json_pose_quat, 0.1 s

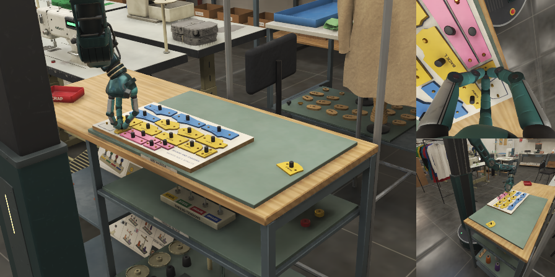R 308 325 49, -16 -3 -99, -63 77 8, 7, tips 0 -11 152, 10 6 152, -11 7 152. Base. Camera -480 -1097 725, 56 71 -42, 77 -64 -5
{"arm": {"position": [0.308, 0.325, 0.049], "rotation": [0.079, 0.337, -0.938, -0.013], "gripper": 0.007, "thumb": [0.000, -0.011, 0.152], "index": [0.010, 0.006, 0.152], "middle": [-0.011, 0.007, 0.152]}, "base": [0.000, 0.000, 0.000]}

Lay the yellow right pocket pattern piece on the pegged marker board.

{"arm": {"position": [0.308, 0.325, 0.047], "gripper": 0.009, "thumb": [0.000, -0.012, 0.152], "index": [0.011, 0.006, 0.152], "middle": [-0.012, 0.006, 0.152]}}
